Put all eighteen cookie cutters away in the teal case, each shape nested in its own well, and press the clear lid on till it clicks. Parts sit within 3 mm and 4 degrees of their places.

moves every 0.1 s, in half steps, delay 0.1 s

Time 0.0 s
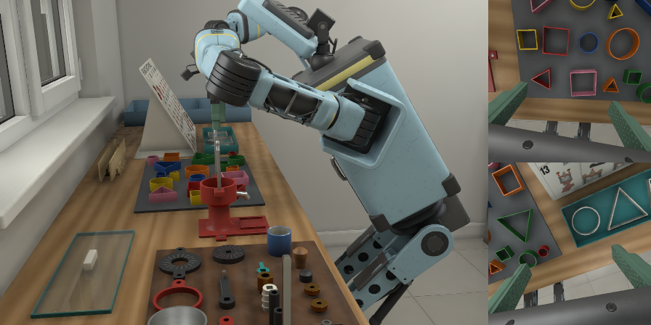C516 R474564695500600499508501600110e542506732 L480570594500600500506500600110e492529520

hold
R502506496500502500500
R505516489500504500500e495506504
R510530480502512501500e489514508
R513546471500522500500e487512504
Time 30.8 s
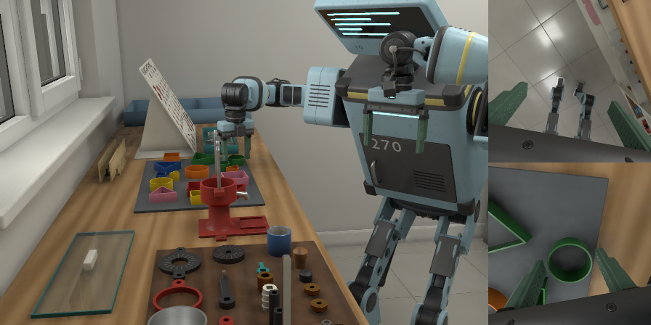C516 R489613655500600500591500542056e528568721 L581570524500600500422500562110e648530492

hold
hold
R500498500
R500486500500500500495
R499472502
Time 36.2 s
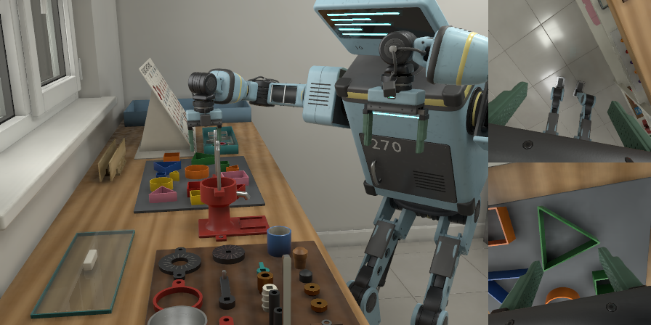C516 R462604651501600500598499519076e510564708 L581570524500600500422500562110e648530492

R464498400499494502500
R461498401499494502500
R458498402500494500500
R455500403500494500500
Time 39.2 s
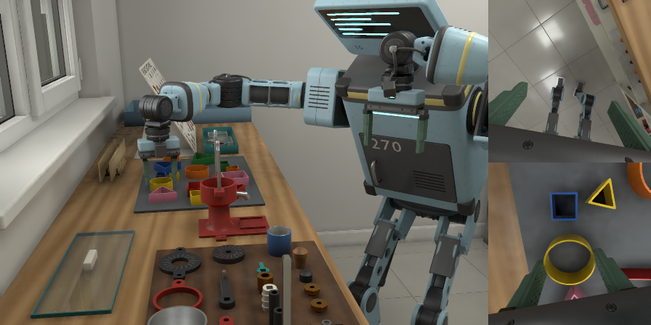C516 R436612596500600500595500530065e483555656 L581570524500600500422500562110e648530492

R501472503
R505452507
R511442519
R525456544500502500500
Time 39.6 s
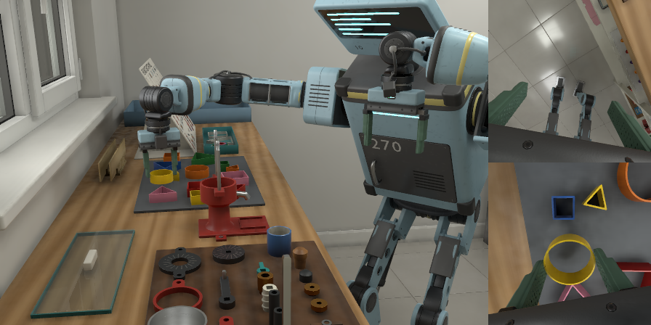C516 R437603598500600500595500530065e484552659 L581570524500600500422500562110e648530492

R537478568500504500500
R546492586500504500500
R551496594500506500500
R551496598501506498500
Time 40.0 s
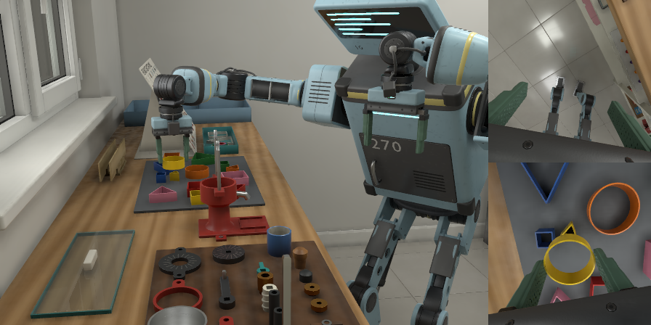C516 R447600615499600499596501526065e489554679 L581570524500600500422500562110e648530492

R551496598501506498500
R547498601501506498500
R545498602501506498500
R540498602501506498500e557534577
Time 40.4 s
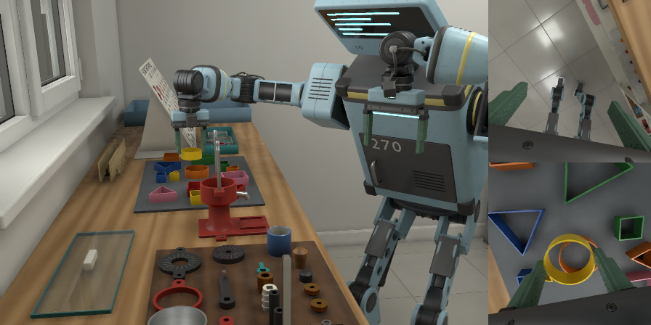C516 R457599636500600499597501522064e500562698 L581570524500600500422500562110e648530492

R539498603503506499500
R536498606503506499500
R531498606500506500500e571530559
R528500607500506500500e575508556
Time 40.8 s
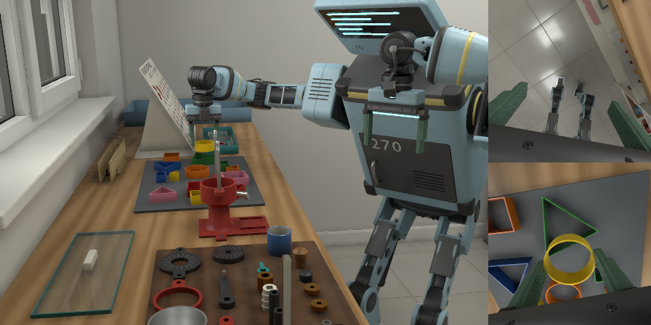C516 R465599659500600499598501518064e515569712 L581570524500600500422500562110e648530492

R527498606501508498500e575492552
R522498606501506498500e574500545
R519500607500506500500e571498537 Le500500500
R517506608500506500500e570492534
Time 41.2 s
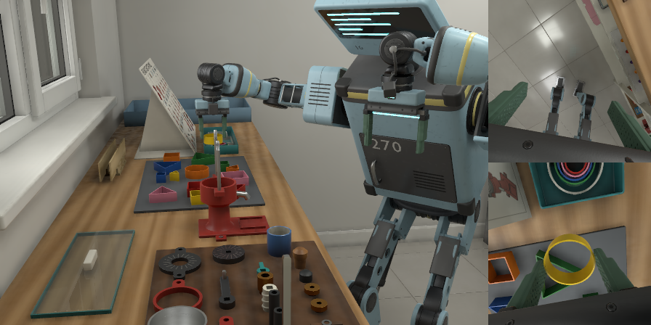C516 R471599685500600499599500512064e531568722 L581570524500600500422500562110e648530492

R515510607502506501500e565494527
R512514599502504501500e553502518
R512518587500504500500e543504513
R507522557
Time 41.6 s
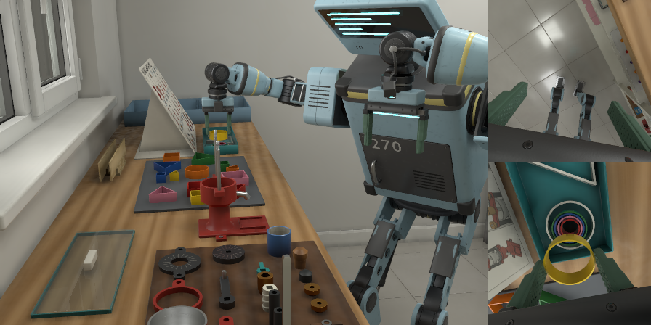C516 R474602706500600499600500509064e544568727 L581570524500600500422500562110e648530492

R504524527
R502516510
hold
hold
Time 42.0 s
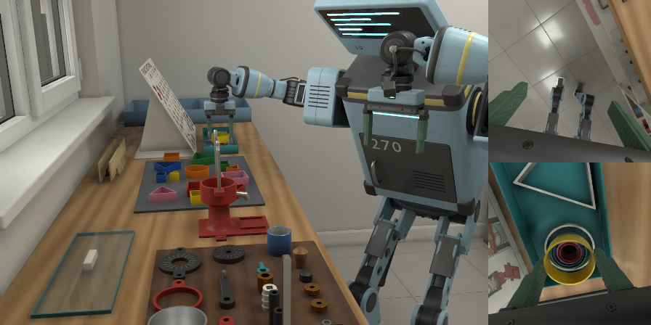C516 R474605708500600499600500509064e546569728 L581570524500600500422500562110e648530492

hold
R499508497
R497516496
R498520499
R500522500
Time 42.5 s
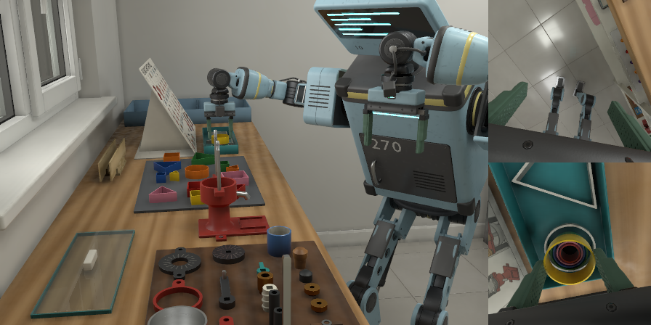C516 R474608707500600499600500509064e546570727 L581570524500600500422500562110e648530492

R500522500
R500520500
R500518500
R500516500
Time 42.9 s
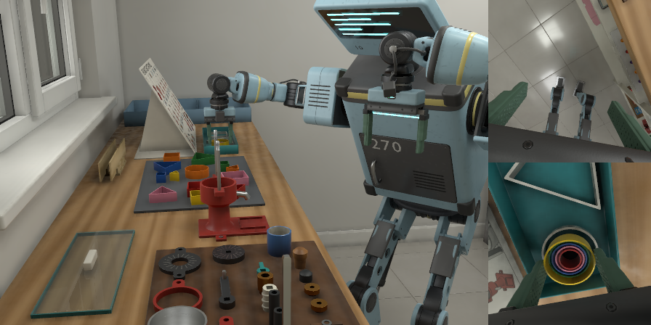C516 R474612707500600499600500509064e547571727 L581570524500600500422500562110e648530492

R500510500
hold
hold
R500502500501500498510
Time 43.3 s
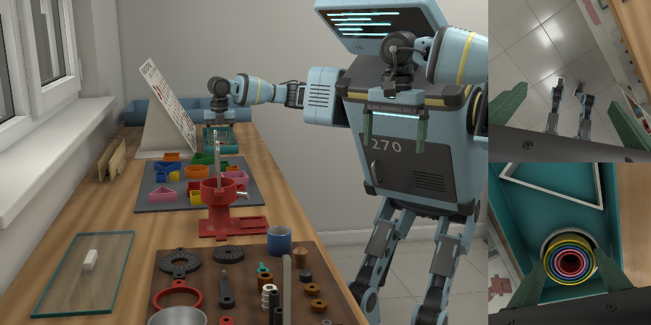C516 R474613707500600499600500509064e547571727 L581570524500600500422500562110e648530492

R500500500501500498507
R500488500
R501474498
R502462487
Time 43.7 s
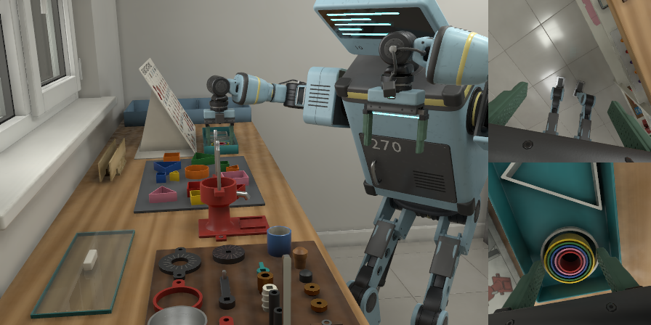C516 R474611707500600500600500509071e546571727 L581570524500600500422500562110e648530492

R503458472500498500514
R504470444500494500500
R508488419500490500500
R507498403500488500500
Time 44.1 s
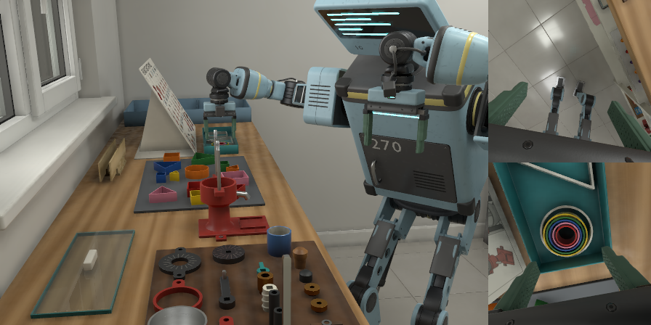C516 R475604693500600500599500514085e542570726 L581570524500600500422500562110e648530492

R505500395500486500500e455490486
R499498392500486500500
R496498394500488500500
R490498393498486499500
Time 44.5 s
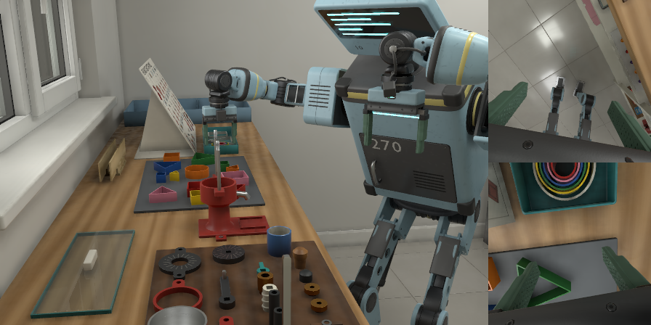C516 R474604670500600501597500524085e530568722 L581570524500600500422500562110e648530492

R483500392498486499500
R475500395500486500500
R470498397500486500500
R464498399499488502500
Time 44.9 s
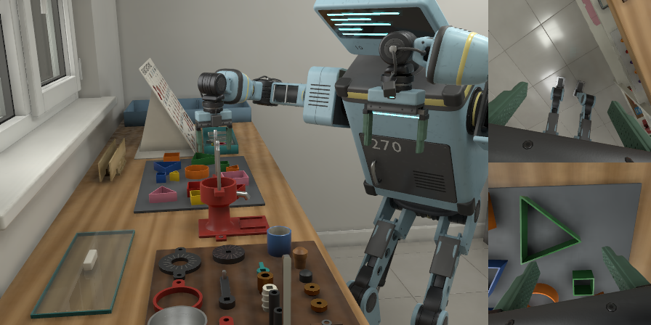C516 R470604649500600501594499533085e512564711 L581570524500600500422500562110e648530492

R462498399497488501500
R461498406498488499500
R464500421500490500500
R474508446
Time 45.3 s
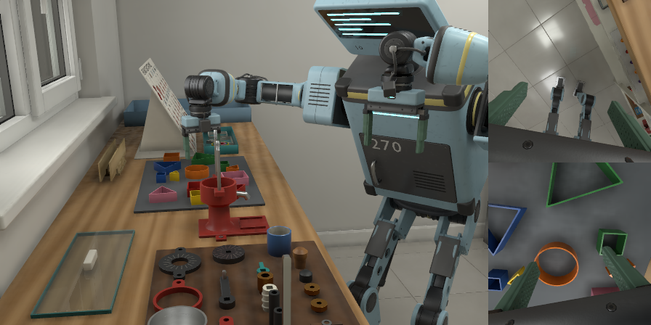C516 R461604629501600501591499541085e498560695 L581570524500600500422500562110e648530492

R484512469499498502500
R495510488
hold
hold
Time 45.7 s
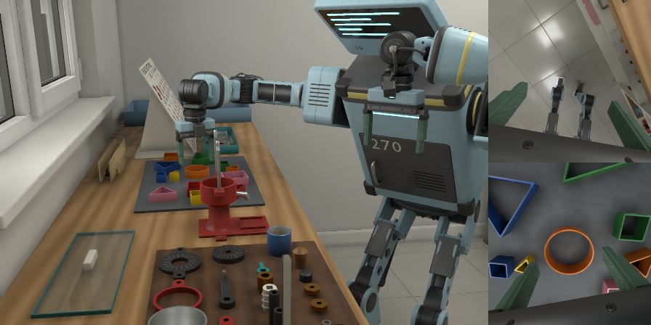C516 R459606625500600500591500542085e496559692 L581570524500600500422500562110e648530492

hold
R499508502
R497516501
R499524502
R499524502
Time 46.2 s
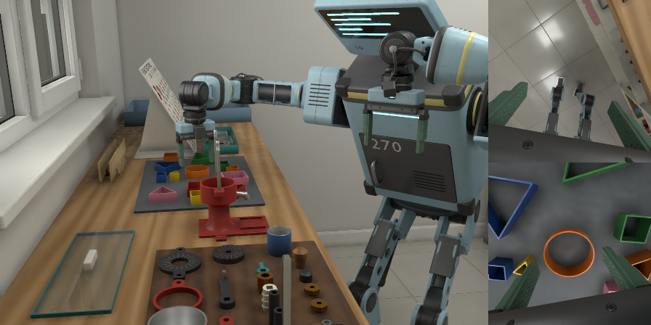C516 R459608625500600500591500542085e496560692 L581570524500600500422500562110e648530492

R499522502
R500518500
R500510500
R500504500
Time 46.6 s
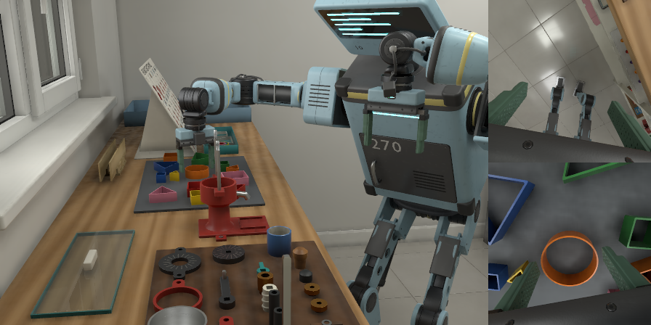C516 R459612626500600500591500542085e496560693 L581570524500600500422500562110e648530492

hold
hold
R500500500500500500483
hold
hold
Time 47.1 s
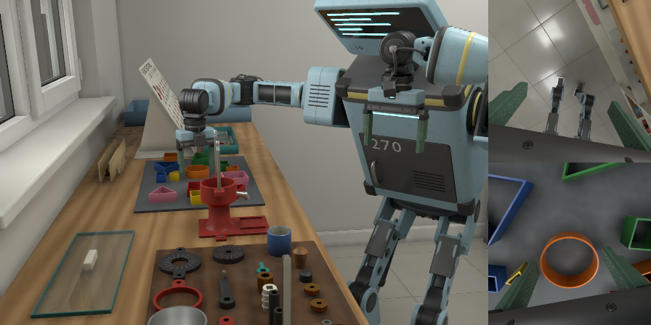C516 R459613626500600500591500542073e496560693 L581570524500600500422500562110e648530492

hold
R500498500
R500486500500500500495
R500470500
R501452507
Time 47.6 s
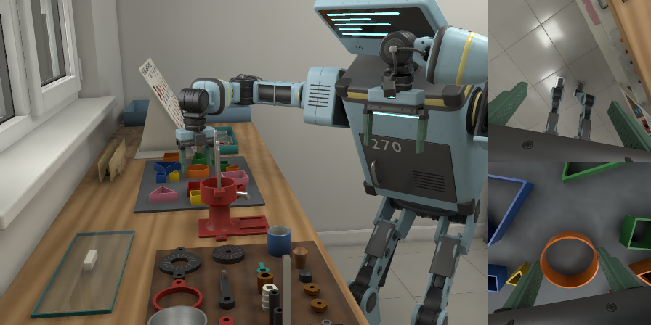C516 R459610626500600500591500542072e496560693 L581570524500600500422500562110e648530492

R503440520
R509452548500504500500
R513472576500510500500
R515484598500512500500
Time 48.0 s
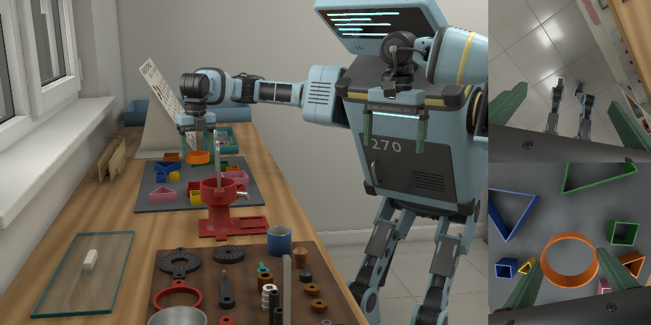C516 R460600633500600500592500540072e501561699 L581570524500600500422500562110e648530492

R518488606501514498500e558522566
R521490608501514498500e565520562
R520490609501514498500
R518490608500514500500
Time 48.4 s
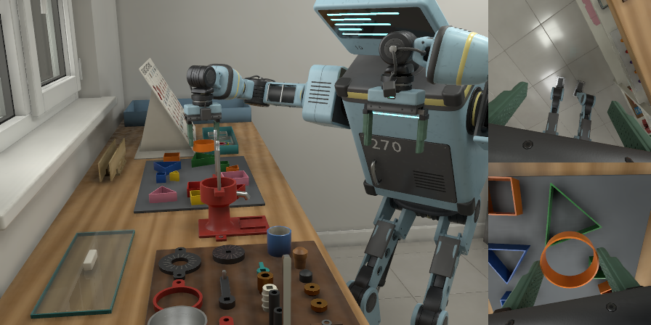C516 R465597656500600499595500530072e515567712 L581570524500600500422500562110e648530492

R518492608502514501500e567508545
R518494608503514499500e567500541
R518498608501514498500e569490540
R519508607500514500500e575486534
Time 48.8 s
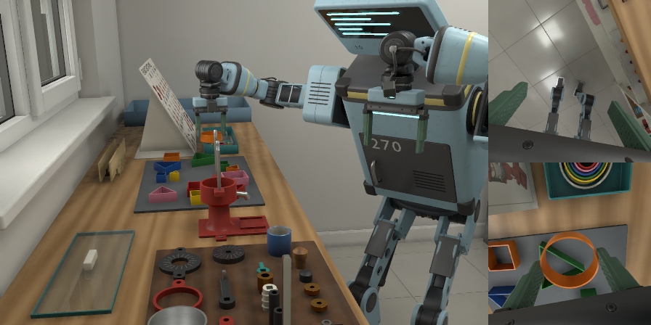C516 R469596683500600500598500519072e530567722 L581570524500600500422500562110e648530492

R519518604500514500500e568498530
R516524596500512500500e557508520
R514530586500508500500e550510517
R509530556502504501500e533506510
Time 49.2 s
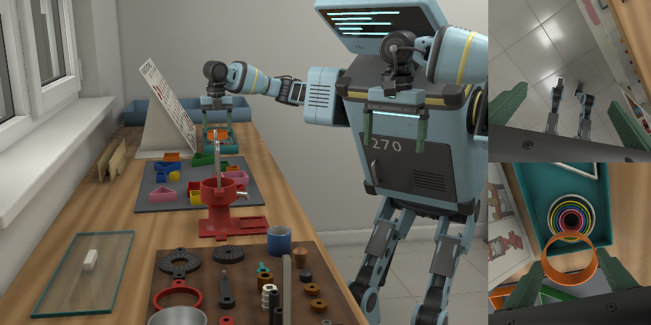C516 R473601704500600499600500510072e543568727 L581570524500600500422500562110e648530492

R504526527
R500516509
hold
hold
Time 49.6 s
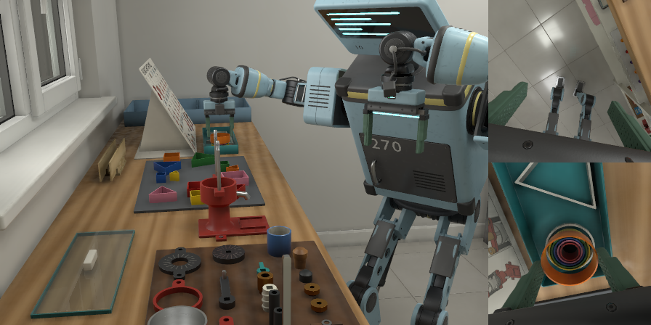C516 R474605708500600500600500510072e545569727 L581570524500600500422500562110e648530492

hold
R501502498
R501508498
R500510500
R500510500
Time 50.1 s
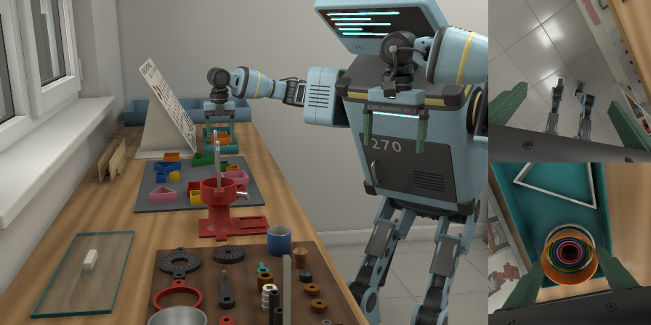C516 R474606707500600500600500509072e546569727 L581570524500600500422500562110e648530492

R500512500
R500512500
R500510500
R500510500
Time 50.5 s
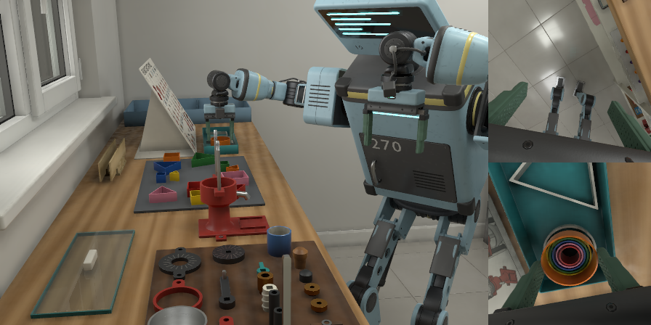C516 R474608707500600500600500509072e546570727 L581570524500600500422500562110e648530492

R500512500
R500512500
R500512500
R500510500
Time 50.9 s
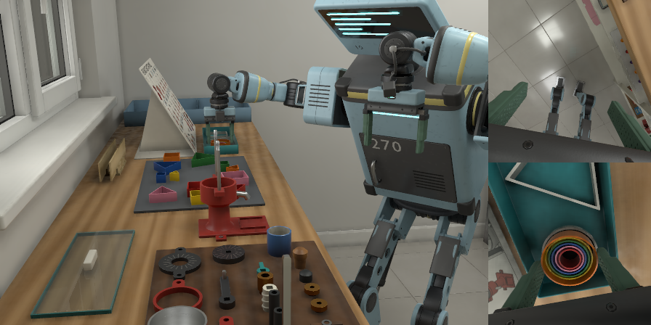C516 R474611707500600500600500509072e546571727 L581570524500600500422500562110e648530492

R500510500
R500510500
hold
hold
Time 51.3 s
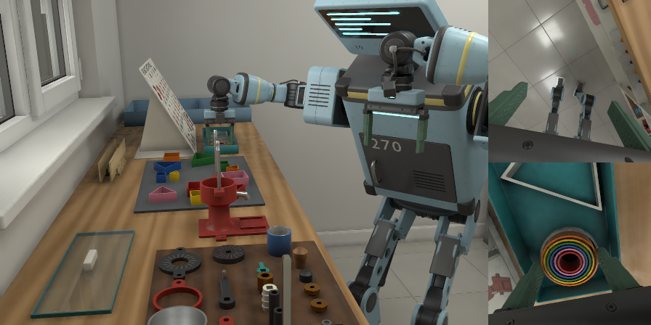C516 R474613707500600500600500510072e547571727 L581570524500600500422500562110e648530492

R500502500500500500510
R500502500500500500508
R500500500
hold
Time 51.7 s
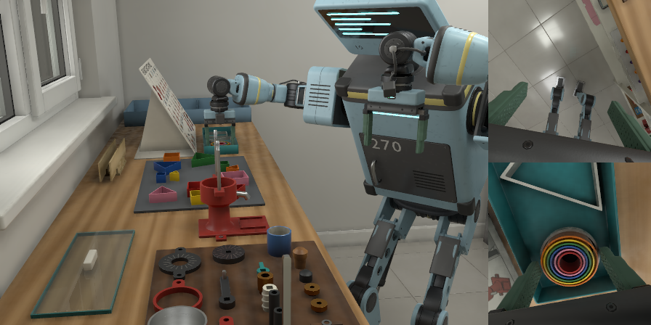C516 R474613707500600500600500510080e547571727 L581570524500600500422500562110e648530492

R500496500
R500488500
R499476497
R498464486500498500500
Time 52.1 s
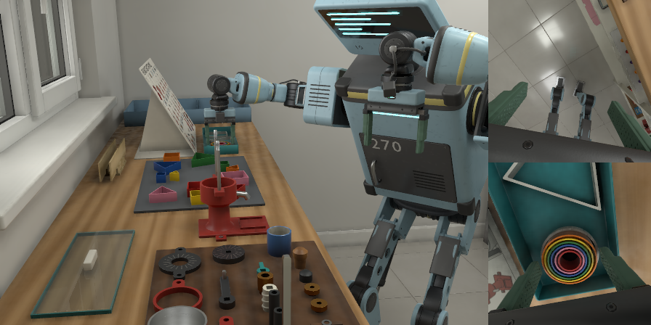C516 R474610707500600500600500509080e546571727 L581570524500600500422500562110e648530492

R499462470500494500460
R497474449500484500460
R494490429500474500461
R492498419500466500500
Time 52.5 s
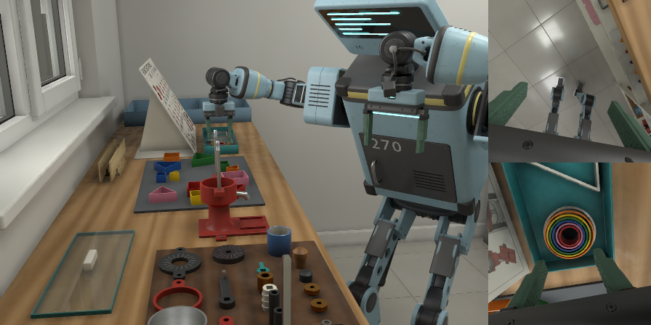C516 R473604697500600500598500521049e541569726 L581570524500600500422500562110e648530492

R491500417500464500500
R488500418500464500500
R487500417500464500500e449484481
R486500418500464500500
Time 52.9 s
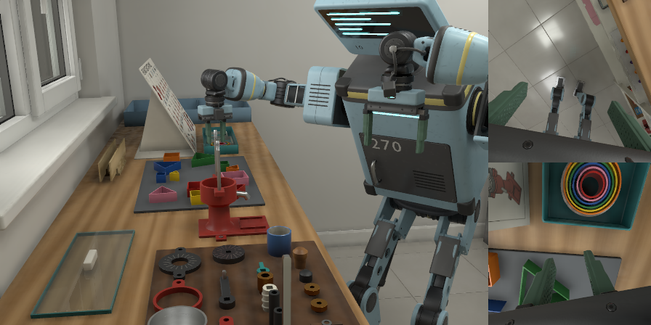C516 R470604678500600500588500547039e531567722 L581570524500600500422500562110e648530492

R484498418500464500500
R479498417498464499500
R476498420498464499500
R473498421500464500500
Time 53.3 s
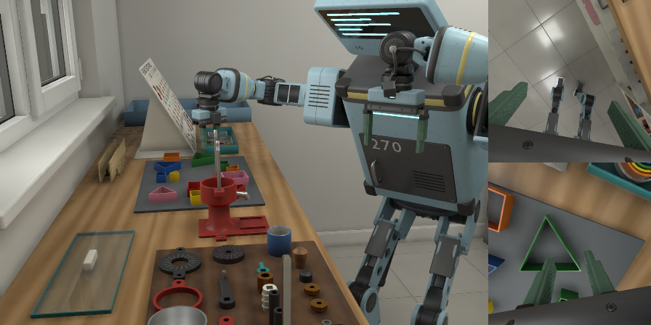C516 R466604661500600500572500569039e518565715 L581570524500600500422500562110e648530492

R472500423500464500500
R468500423500464500500
R465500424500464500500
R462498424499464502500
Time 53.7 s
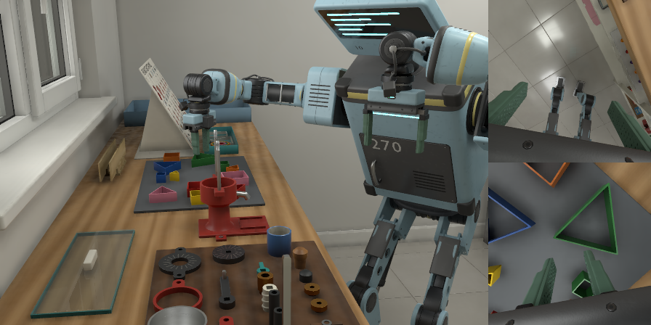C516 R458604642501600500548500588039e505562703 L581570524500600500422500562110e648530492

R461498426499464502500
R459498427500464500500
R459498427500466500500
R460500430499470502500
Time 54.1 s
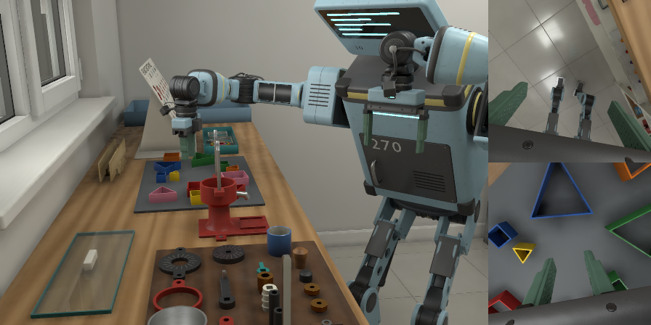C516 R450604628501600500526499597039e494559689 L581570524500600500422500562110e648530492

R461502435499476502500
R472508454500486500500
R484512474500494500500
R491510491
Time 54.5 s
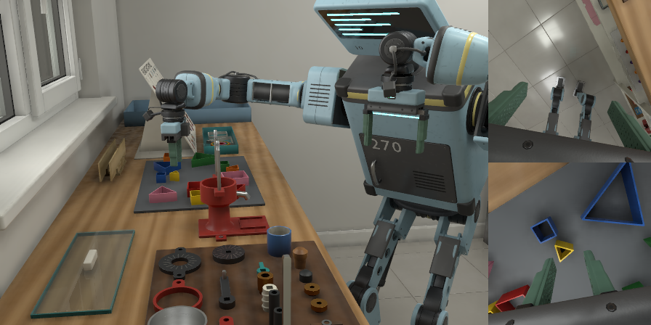C516 R444605617501600500514500599039e489556679 L581570524500600500422500562110e648530492

hold
R500500500
hold
hold
R500508500
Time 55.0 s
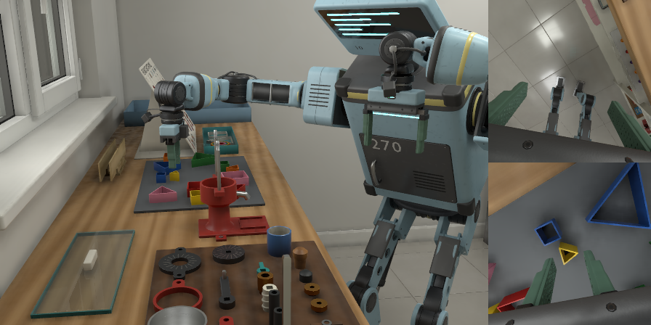C516 R443606617500600500514500599039e489556678 L581570524500600500422500562110e648530492

R500518500
R502524501
R500524500
R500522500
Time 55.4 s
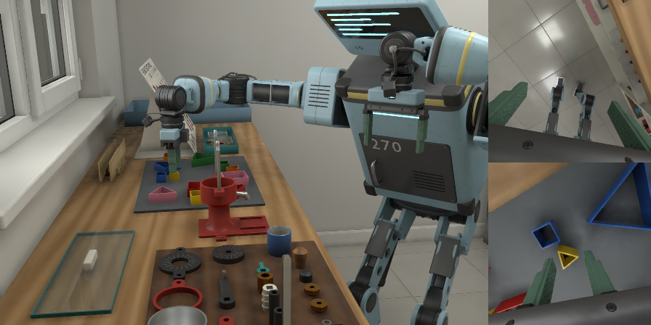C516 R444610617500600500514500599039e489557679 L581570524500600500422500562110e648530492

R500518500
R500512500
hold
hold
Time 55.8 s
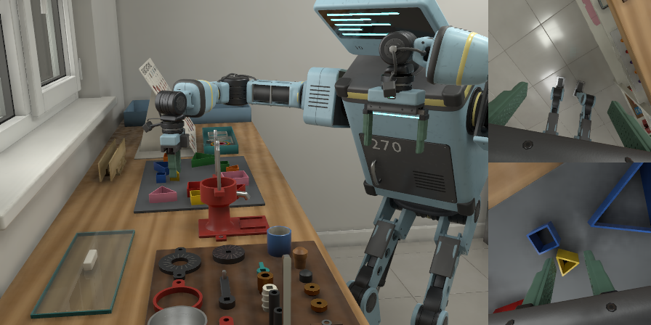C516 R443613617500600500514500599039e489558679 L581570524500600500422500562110e648530492

hold
R500498500499500502484
R500496500
R500486500
R502474501
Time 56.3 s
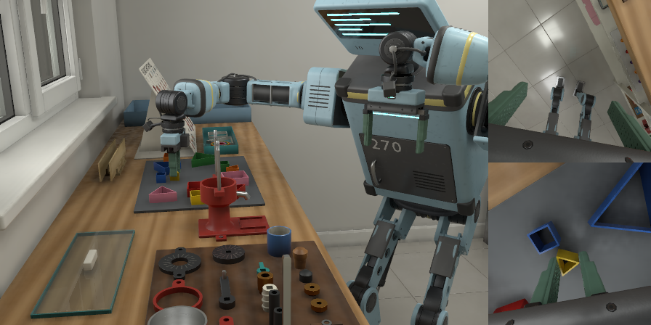C516 R443611617499600500514500599026e489558679 L581570524500600500422500562110e648530492

R504454506
R506442514501498498495
R515456532501492498500
R523478552500484500500
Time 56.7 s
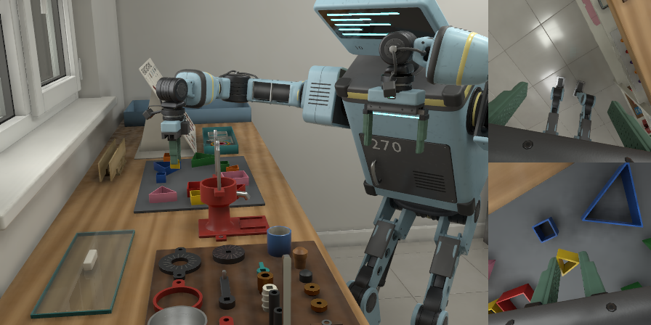C516 R445601620500600500511500599026e490556682 L581570524500600500422500562110e648530492

R529492567500474500500
R533498571500466500500
R535502572500464500500
R532502573501464498500
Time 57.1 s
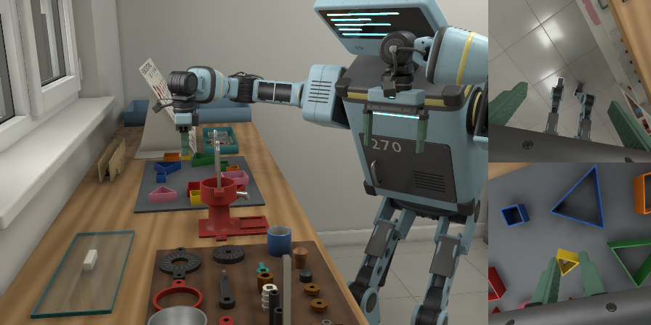C516 R452601635499600499488501599026e498560696 L581570524500600500422500562110e648530492

R531500575501464498500
R530500576502462501500
R529500575502462501500
R527500575501464498500e550522546
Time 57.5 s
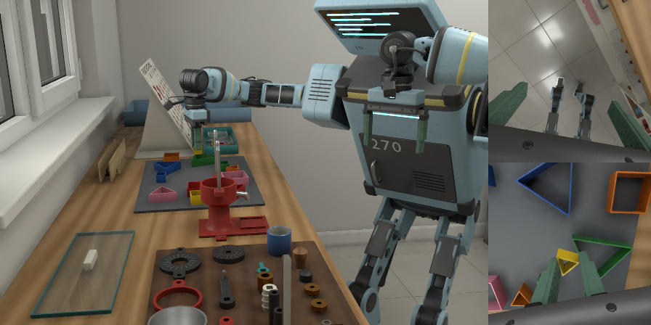C516 R459600652499600499460500592026e509566707 L581570524500600500422500562110e648530492

R527500575501464498500e549514541
R526502576500464500500e553508541
R524502575502464501500e556506540
R523500577502464501500e554504535
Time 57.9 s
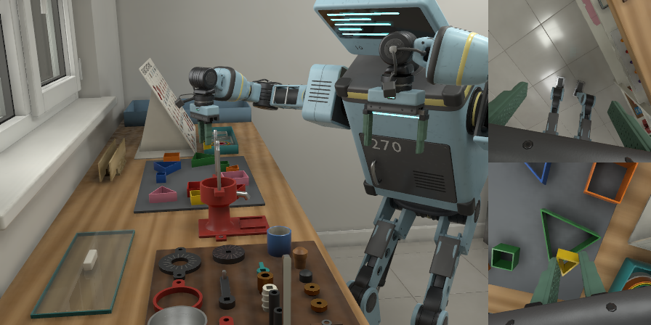C516 R465601668500600499437500578026e520569716 L581570524500600500422500562110e648530492

R521500578501464498500e553498532
R519500577500464500500e554492530
R516500578500462500500e553494527
R515500580502462501500e548504520
